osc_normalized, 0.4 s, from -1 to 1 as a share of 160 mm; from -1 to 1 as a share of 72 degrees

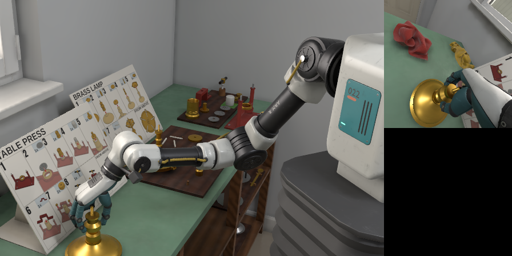R 493 -404 94, 0 0 -100, 100 0 0, 38, tips 13 21 124, 25 74 126, 7 74 125, -10 40 62, -21 39 57. Base. Camera 738 586 834, -42 -81 -41, -90 44 5

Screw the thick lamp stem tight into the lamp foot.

[-0.004, 0.004, 0.000, 0.003, 0.004, -0.544, 0.55, 0.000, 0.000, 0.000, 0.000, 0.000, 0.000, 0.000, 0.000, 0.000, 0.000, -0.001, -0.008, -0.002, 0.001, -0.013, 0.000, 0.000, 0.000]
